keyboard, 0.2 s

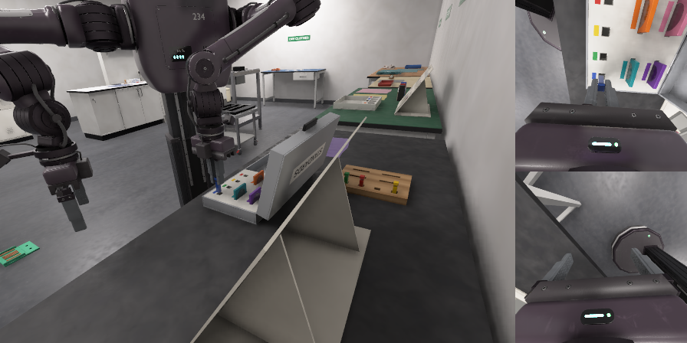R -405 295 473, 0 100 0, -49 0 87, 110. L -126 306 627, 0 100 1, 84 0 -54, 12. Base. Camera 388, -2 42 91, 100 5 0

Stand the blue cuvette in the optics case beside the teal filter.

L> f3 x12
